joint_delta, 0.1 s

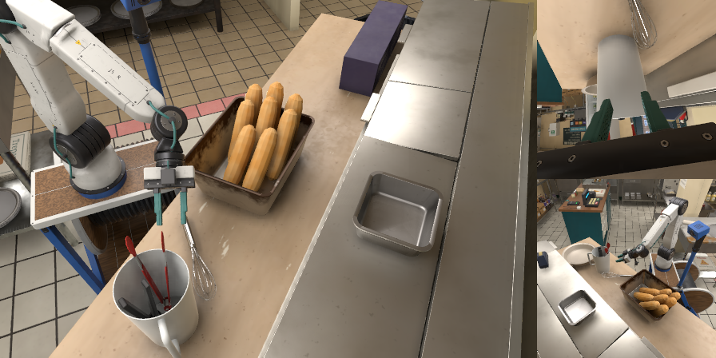R joints -44 -5 131 -75 49 -74, 706 173 190, 79 -25 -56, 24 97 -9, 42. Camera 1248 208 912, -61 23 -76, 36 93 -1

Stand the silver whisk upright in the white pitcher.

R517483499672436336500
